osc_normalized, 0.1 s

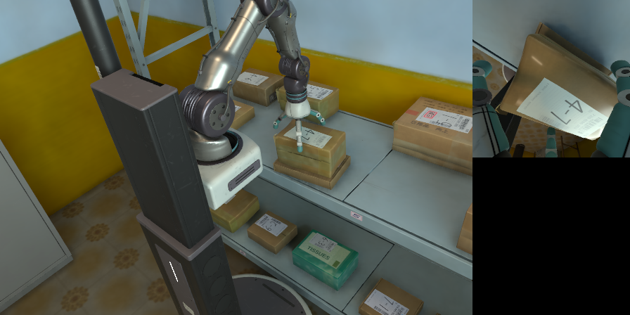R 380 -6 121, 0 0 -100, 14 -99 0, 119, tips 0 -84 113, 73 42 113, -73 42 113. Camera -415 -660 845, 50 62 -60, 69 -71 -15

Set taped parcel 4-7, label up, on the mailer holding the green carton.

[-0.011, 0.000, 0.112, 0.000, 0.000, 0.000, -1.00, 0.000, 0.000, 0.000, 0.000, 0.000, 0.000, 0.000, 0.000, 0.000]
